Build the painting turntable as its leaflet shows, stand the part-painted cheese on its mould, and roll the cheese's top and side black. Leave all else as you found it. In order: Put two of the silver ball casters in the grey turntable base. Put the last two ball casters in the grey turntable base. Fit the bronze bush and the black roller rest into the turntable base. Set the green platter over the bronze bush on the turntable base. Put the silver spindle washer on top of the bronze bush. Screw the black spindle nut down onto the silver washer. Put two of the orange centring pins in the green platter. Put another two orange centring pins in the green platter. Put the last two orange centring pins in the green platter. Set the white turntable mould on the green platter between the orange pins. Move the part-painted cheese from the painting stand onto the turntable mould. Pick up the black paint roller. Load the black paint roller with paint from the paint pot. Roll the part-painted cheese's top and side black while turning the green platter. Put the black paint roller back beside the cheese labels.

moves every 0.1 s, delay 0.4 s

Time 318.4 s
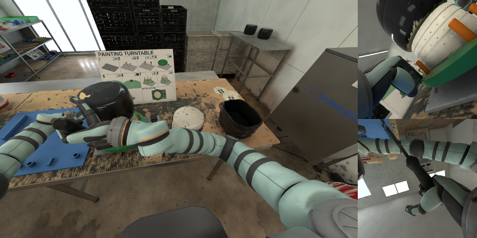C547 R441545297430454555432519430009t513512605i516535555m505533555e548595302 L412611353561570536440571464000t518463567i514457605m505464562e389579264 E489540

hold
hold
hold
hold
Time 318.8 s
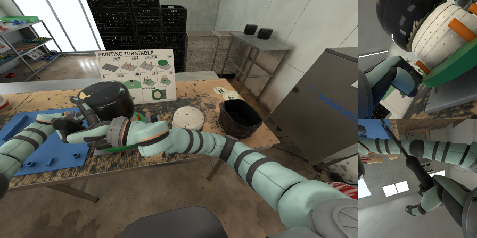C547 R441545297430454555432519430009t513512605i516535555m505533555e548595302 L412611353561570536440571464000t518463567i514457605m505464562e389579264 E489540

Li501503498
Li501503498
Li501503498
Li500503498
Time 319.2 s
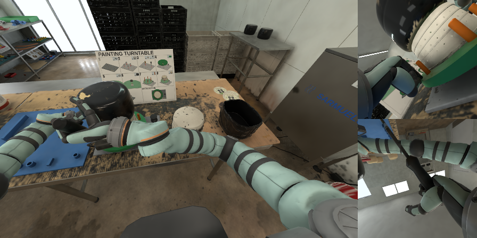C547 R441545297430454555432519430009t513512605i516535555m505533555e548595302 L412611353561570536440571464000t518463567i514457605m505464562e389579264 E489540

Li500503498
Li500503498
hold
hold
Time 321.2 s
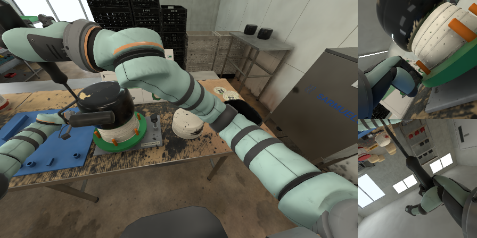C547 R441509313435477572426497433009t513512605i516535555m505533555e538566313 L413611353561570536440571464000t518463567i514457605m505464562e389579264 E489540

R509523552476526509500e492495498 Li500502498
R509526546476525509500e492491498 Li500502498
R509529538476525509500e492488498
R512533530476525509500e493488499 Li500502498
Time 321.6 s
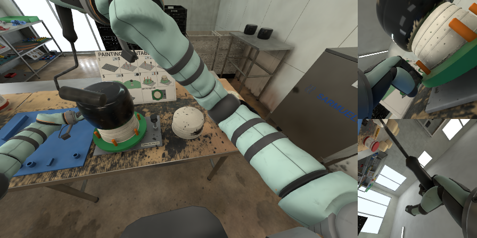C547 R446504341461506592413466465009t513512605i516535555m505533555e536558314 L412611353561570536439571464000t518463567i514457605m505464562e389579264 E489540

R519545514476525509500e499498500 Li500502498
R524556500477523508500e505510501 Li500502498
R518550496486515505500e507517501 Li501503498
R508537498495506501500
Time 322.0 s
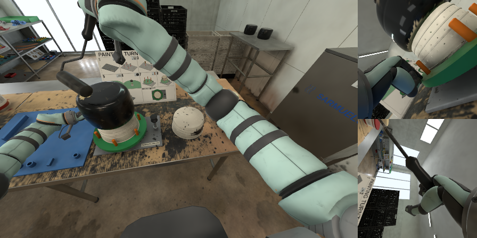C547 R451516361493537592415450514009t513512605i516535555m505533554e533554313 L412611353561570536440571464000t518463567i514457605m505464562e389579264 E489540

R502523500
R502512501 Li500503498
R508504504e504507500 Li500503498
R513500508 Li500503498
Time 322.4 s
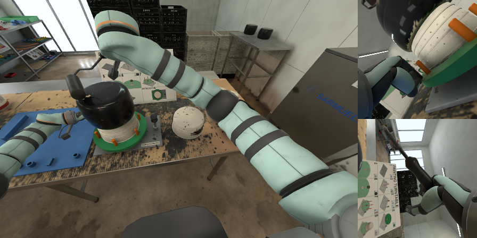C547 R460539363513563576431450553009t513512605i516535555m505533554e535558313 L412611353561570536439571464000t518463567i514457605m505464562e389579264 E489540

R515498510 Li500503498
R516499510 Li500502498
R516501509 Li500502498
R514500508 Li500502498
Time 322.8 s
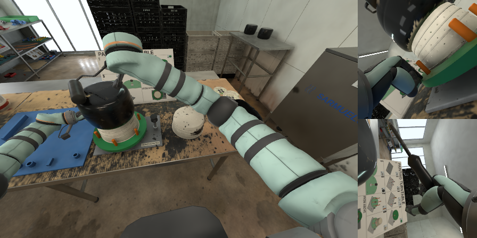C547 R461544364514564576431451554009t513512605i516534555m505533555e536561313 L412611353561570536440571464000t518463567i514457605m505464562e389579264 E489540

R509497505 Li500502498
R504492502 Li500502498
R502481500 Li500502498
R505471502 Li500502498
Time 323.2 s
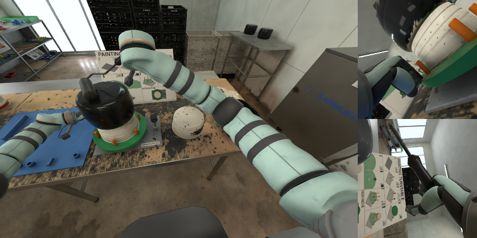C547 R467544369514564575431451554009t513512605i516534555m505533555e541562314 L412611353561570536440571464000t518463567i514457605m505464562e389579264 E489540

R521472513 Li500502498
R536478523 Li500502498
R528488518 Li500503498
R511496506
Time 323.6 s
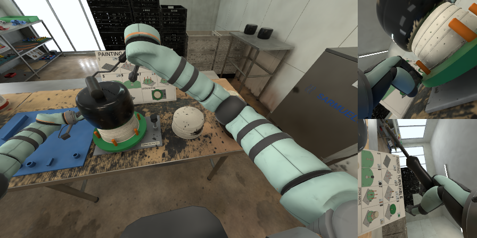C547 R470540370514564575431451554009t513512605i516534555m505533554e542560315 L412611353561570536440571464000t518463567i514457605m505464562e389579264 E489540

hold
Li500502499
hold
hold
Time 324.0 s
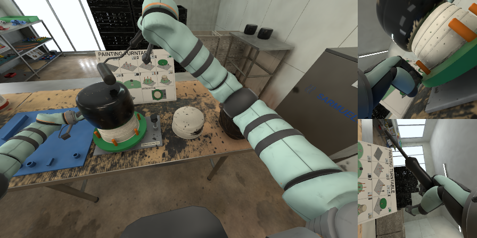C547 R480531377514564576431452554009t513512605i516534555m505533554e548555317 L412611353561570536439571464000t518463567i514458605m505464562e389579264 E489540

hold
hold
Li500502499
Li500502499
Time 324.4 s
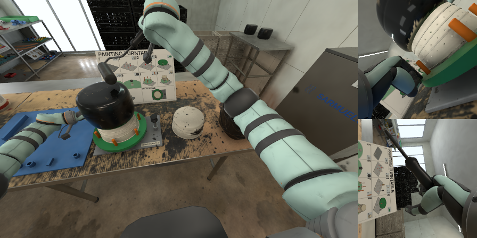C547 R480531377514563576431452554009t513512605i516534555m505533554e549555317 L412611353561570536440571464000t518463567i514457605m505464562e389579264 E489540

Li500502499
Li500502499
Li500502499
Li500502499
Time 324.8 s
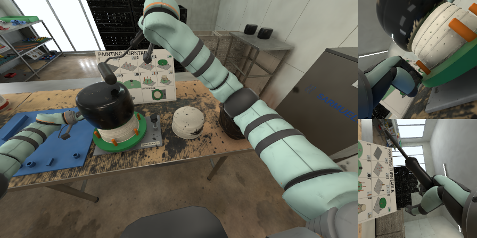C547 R480531377514563576431452554009t513512605i516534555m505533554e549555317 L412611353561570536440571464000t518463567i514457605m505464562e389579264 E489540

Li500502499
Li500502499
Li500502499
Li500502499
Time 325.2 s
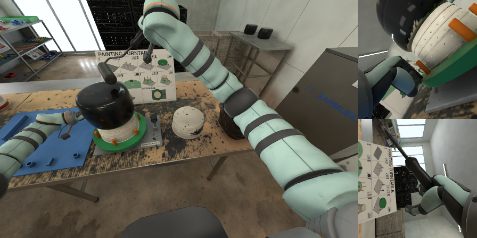C547 R480531377514563576431451554009t513512605i516534555m505533554e549555317 L412611353561570536440571464000t518463567i514457605m505464562e389579264 E489540

Li500502499
Li500502499
Li500502499
Li500502499
